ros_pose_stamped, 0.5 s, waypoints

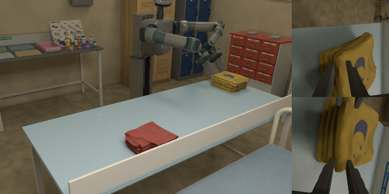R 584 -13 99, 73 -14 -66, 64 -19 75, 27. L 623 123 96, 68 -31 -67, 64 -19 74, 27. Base. Camera 1304 -2111 779, -50 77 -39, 83 55 3
right_pose: {position: {x: 0.5842, y: -0.0129, z: 0.0988}, orientation: {x: 0.723, y: 0.556, z: 0.272, w: 0.307}}
right_gripper: {position: 0.0270}
left_pose: {position: {x: 0.6231, y: 0.1230, z: 0.0964}, orientation: {x: 0.743, y: 0.529, z: 0.205, w: 0.354}}
left_gripper: {position: 0.0274}
base: {forward: 0.0000, left: 0.0000, turn_left: 0.000}

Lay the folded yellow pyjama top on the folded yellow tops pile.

right_pose: {position: {x: 0.5431, y: -0.0012, z: 0.1391}, orientation: {x: 0.728, y: 0.560, z: 0.263, w: 0.295}}
right_gripper: {position: 0.0513}
left_pose: {position: {x: 0.5823, y: 0.1347, z: 0.1375}, orientation: {x: 0.748, y: 0.534, z: 0.194, w: 0.344}}
left_gripper: {position: 0.0497}
